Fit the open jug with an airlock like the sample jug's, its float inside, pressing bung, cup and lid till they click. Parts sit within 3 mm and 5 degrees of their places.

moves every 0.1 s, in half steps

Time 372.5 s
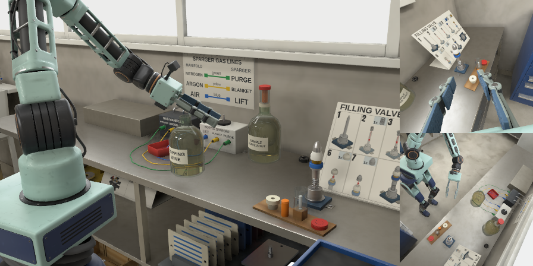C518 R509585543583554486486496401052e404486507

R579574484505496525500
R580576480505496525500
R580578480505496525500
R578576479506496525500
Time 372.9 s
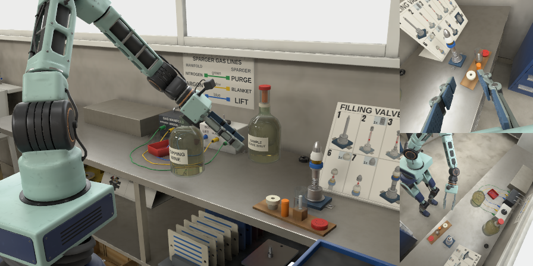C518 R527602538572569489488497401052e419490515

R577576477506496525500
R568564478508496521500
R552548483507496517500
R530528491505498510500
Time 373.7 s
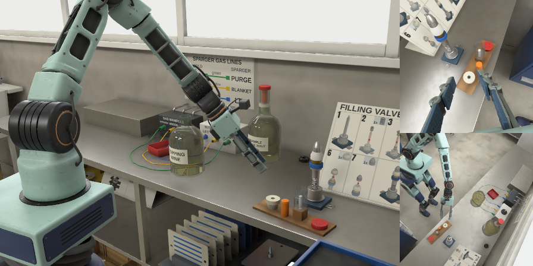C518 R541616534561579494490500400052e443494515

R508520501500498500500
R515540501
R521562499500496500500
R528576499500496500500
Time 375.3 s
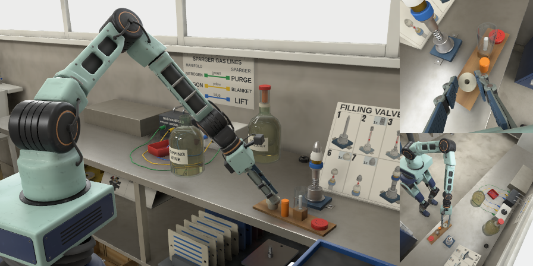C518 R550642533561580497495500400039e449519533

R499496502
R497480503500498500500
R491460508500496500500
R474446523500490500500
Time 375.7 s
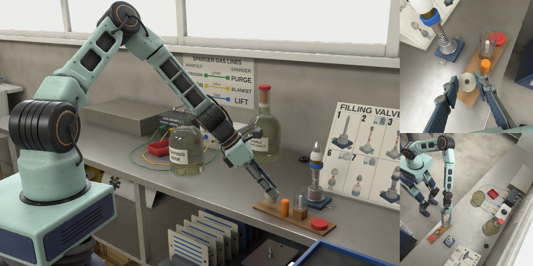C518 R549636535561579498497500400038e449514530

R454438537500484500500
R438438553500480500500
R432442560500480500500
R428444565500480500500
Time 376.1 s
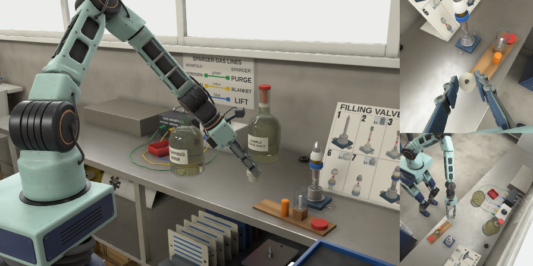C518 R535623547561579507512500401038e438502524

R426448564500480500500
R426450566500478500500
R426452566500478500500
R423452567499478502500
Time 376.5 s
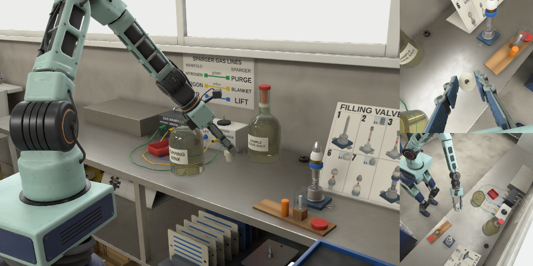C518 R519611561559579517528500404038e430491515

R425454568499480502500
R427454569500478500500e482472465
R425456568500478500500
R422456569500478500500
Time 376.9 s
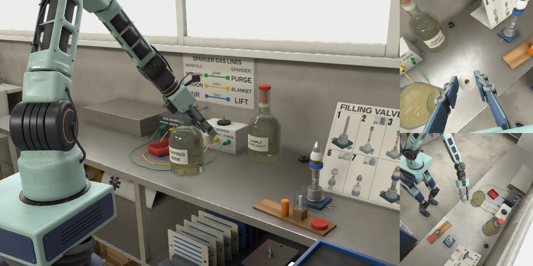C518 R502601576555579525542499409038e427484507

R424456570502478501500
R424458570502478501500
R424456570500478500500
R424458570500480500500
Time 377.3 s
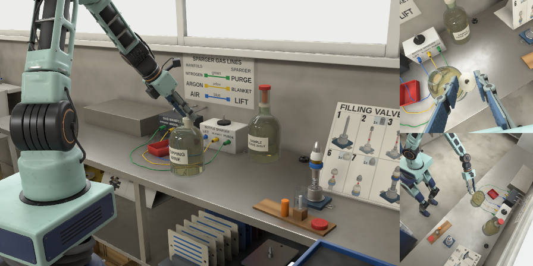C518 R485592591550579534557500418038e425481502

R425460568500480500500
R440468554500482500500
R458476539502488501500
R479486520502494501500
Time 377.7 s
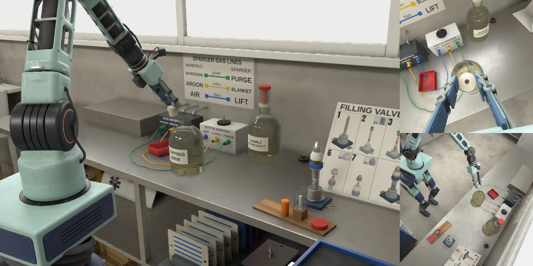C518 R473585602546579539565500424038e424481502

R494496506
hold
hold
R518502516500500500490
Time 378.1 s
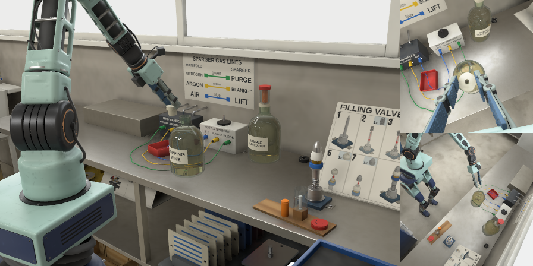C518 R473585602546579540565500424038e424481502

R537504535
R548514545
R545520542
R527520528
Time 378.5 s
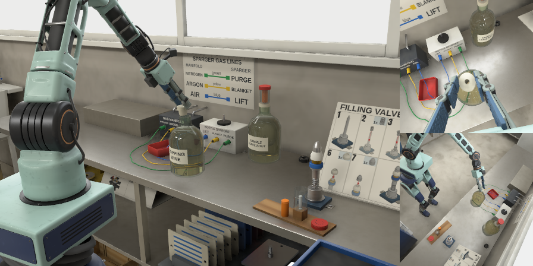C518 R483588611546580539565500424036e430486509

R511522512501498498490
R502526501
R498532499
R500532500
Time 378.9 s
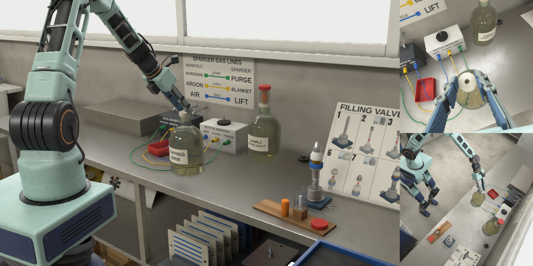C518 R483594612546579540566499425039e430489513

R500530500
R498538499
R500550500
R499550502
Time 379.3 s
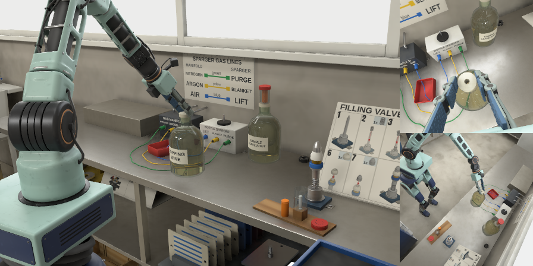C518 R483596612547577542567500425040e428490515

R500544500496502505490
R500542500494502504490
R500542500494502504490
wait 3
R499526502
R499512502
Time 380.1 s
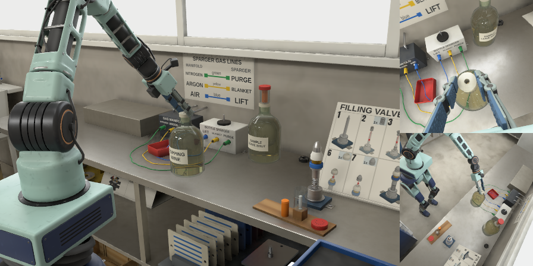C518 R483596612547578542566500425040e428490514

R500502500
R498496499
hold
R498496499
hold
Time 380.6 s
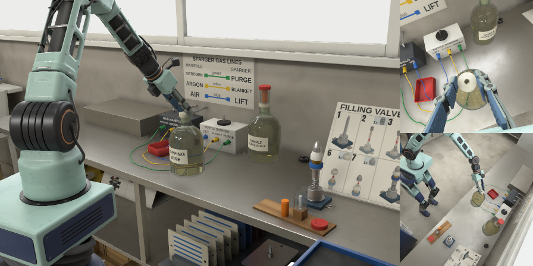C518 R484596612546579540566500425040e430490513

hold
R498496499498502499512
hold
hold
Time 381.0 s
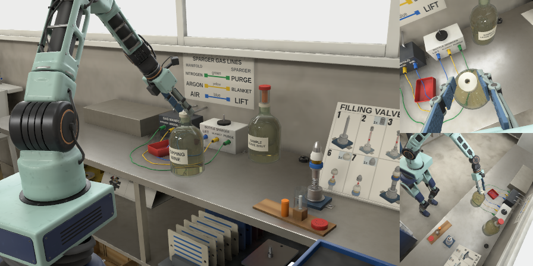C518 R483595612546579540565500424052e430490514

R500502500500500500500
hold
hold
hold
R493486489
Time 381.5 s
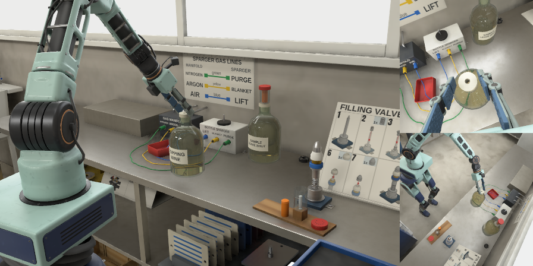C518 R483595612546579540566500424052e430490514

R489472475500502500500
R502474456500508500500
R524488439500512500500e487478470
R547506423500516500500
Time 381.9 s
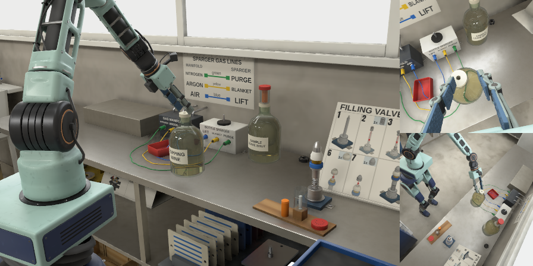C518 R484591603548579538562500421052e427485507

R560514414500518500500
R569522413500518500500
R571526414499520502500
R573528412499520502500
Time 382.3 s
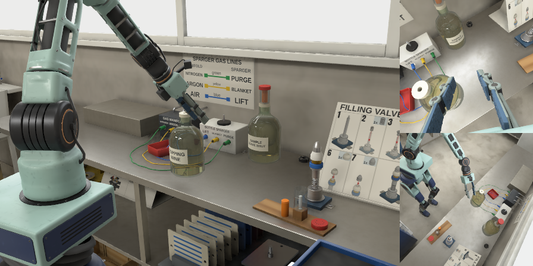C518 R498595584552579531550501414052e428482503

R572526416498520499500
R574530417498520499500
R572530421500518500500
R573532419500518500500
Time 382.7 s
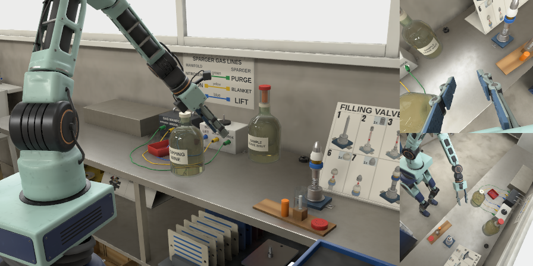C518 R514601566556579523538500407052e431483504

R573532419500520500500
R575532419498520499500
R575532419498520499500
R575532419500520500500
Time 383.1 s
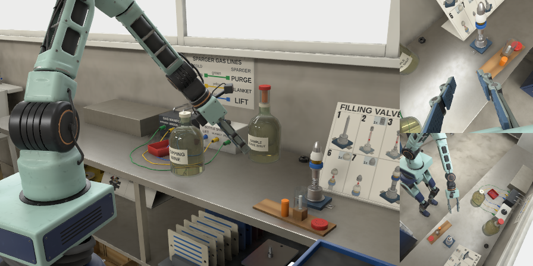C518 R531608548559579514524500403052e437487509

R574532423501520498500
R576532424501518498500
R576532424498518499500
R577532420498520499500
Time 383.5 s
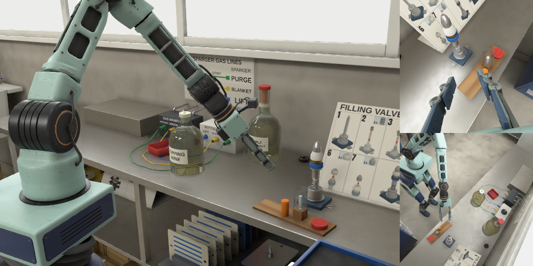C518 R547615531561579506510500400052e446494513

R572532427500518500500
R557526443501514498500
R541518459501510498500
R522508478500506500500
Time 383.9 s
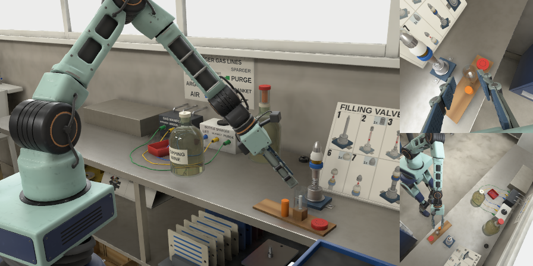C518 R560621518561579500499500400052e457500514

hold
hold
hold
hold
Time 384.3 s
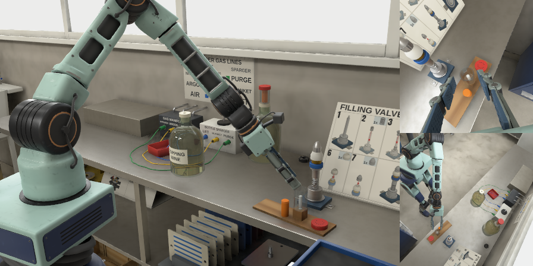C518 R561622517561579499498500400052e459500513

hold
R517522499
R532544500
R532554500
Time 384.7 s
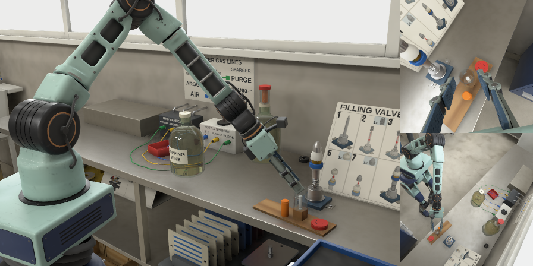C518 R564627517561579499498500400052e462505515

R521544501501500498500
R511524499
hold
R500500500
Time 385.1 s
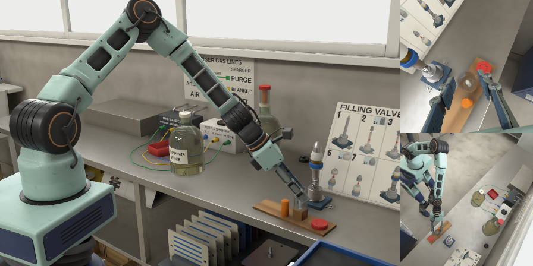C518 R567633517561579499498500400052e464512520

hold
hold
hold
R500500500500500500460
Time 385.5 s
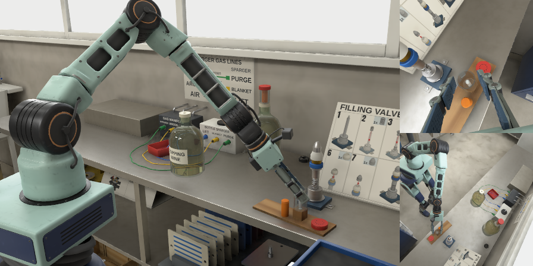C518 R567633517561579499498500400052e463512521

R500500500500500500460
R500500500500500500460
R500500500500500500460
R500500500500500500490
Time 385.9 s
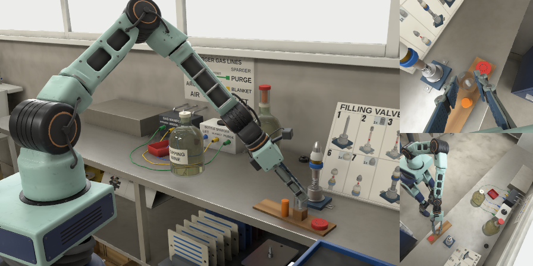C518 R567633517561579499498500400037e463512521

R500500500500500500490
R500488500500500500490
R500470500
R498452499
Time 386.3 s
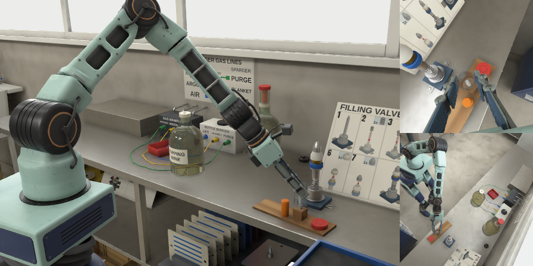C518 R567628517562579499498500400037e463509518

R498440499500498500500
R487436513499494502500
R473434531499490502500
R457434547500486500500e463446458
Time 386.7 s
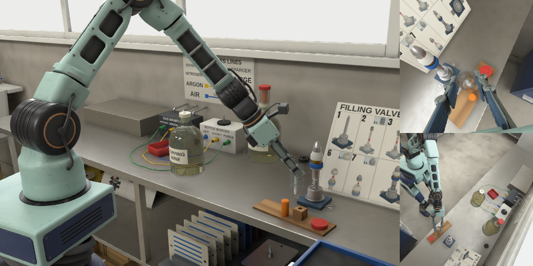C518 R563614521561579502503500400037e462496504

R444438562500484500500e452454472
R439444570500484500500e454458472
R436452572500484500500e461464470
R436456574500482500500e464470474
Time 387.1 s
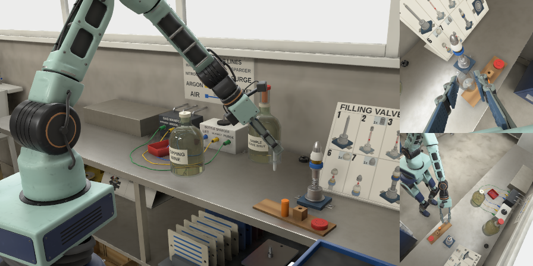C518 R549602537561579510516500401037e452486499

R433456575500482500500
R433460575500484500500
R433460577500484500500
R432464579500482500500
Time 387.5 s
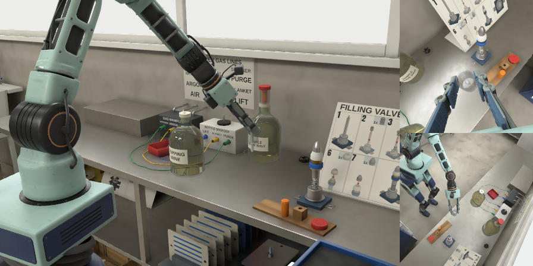C518 R535593553559579517528500404037e445481495

R432464579500482500500
R432466579500482500500
R431468581499482502500
R431468581500484500500
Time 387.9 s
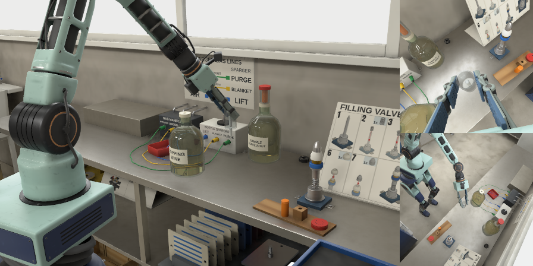C518 R520586571556579524540499408037e440479493

R432470579502484501500
R429472580502482501500
R430476578500482500500
R429478582500482500500
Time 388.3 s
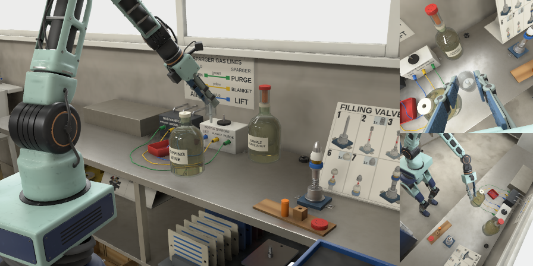C518 R504580588553579531552500414037e437480495

R428478584500482500500
R428482584500482500500
R429486582502484501500
R436490574503484499500
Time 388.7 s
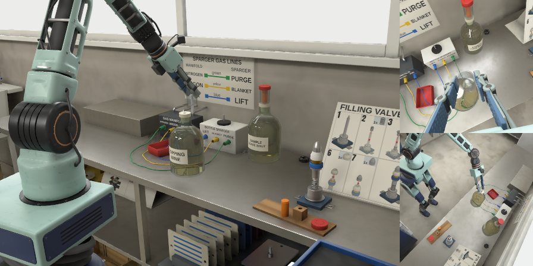C518 R489576606548579538562500421037e436482501

R450494555501488498500
R470496532500492500500
R487498515
hold
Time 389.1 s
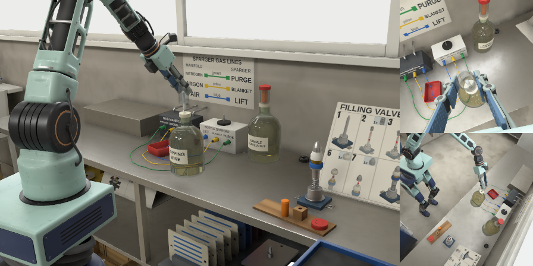C518 R483576612546579540566500425037e435484504

R503500499502500501500
hold
hold
R500508500
